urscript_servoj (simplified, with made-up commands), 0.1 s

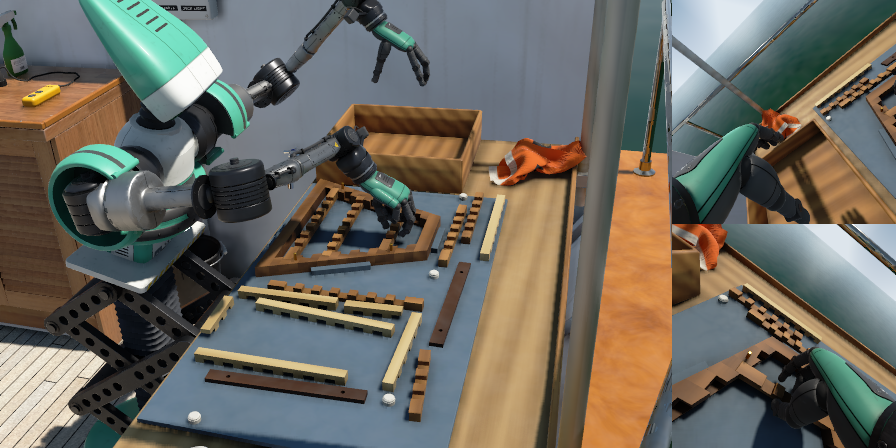R joints 114 3 -99 88 65 -74 91, 532 148 887, -2 9 -100, 100 4 -2, 8, tips 15 29 124, 20 70 125, 6 34 76, -12 70 122, -19 33 63. L joints 57 82 0 99 84 -98 9, 462 473 1101, 0 0 -100, -100 0 0, 96, tips 15 12 123, 21 -106 124, 4 -106 125, -12 -107 122, -28 -104 102. Torso joints 165. Base. Camera 918 -1235 1677, -31 82 -48, 95 32 -6
right: servoj([1.9882, 0.0536, -1.7359, 1.5338, 1.1285, -1.2880, 1.5850])
right: rq_move(233)
right: set_thumb([0.015, 0.029, 0.124])
right: set_index([0.020, 0.070, 0.125])
right: set_middle([0.006, 0.034, 0.076])
right: set_ring([-0.012, 0.070, 0.122])
right: set_little([-0.019, 0.033, 0.063])
left: servoj([0.9905, 1.4368, 0.0076, 1.7302, 1.4589, -1.7146, 0.1607])
left: rq_move(0)
left: set_thumb([0.015, 0.012, 0.123])
left: set_index([0.021, -0.106, 0.124])
left: set_middle([0.004, -0.106, 0.125])
left: set_ring([-0.012, -0.107, 0.122])
left: set_little([-0.028, -0.104, 0.102])
set_torso([0.165])
set_base([0.000, 0.000, 0.0000])

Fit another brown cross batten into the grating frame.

right: rq_move(239)
right: set_thumb([0.015, 0.030, 0.124])
right: set_index([0.021, 0.068, 0.125])
set_base([0.000, 0.000, 0.0001])
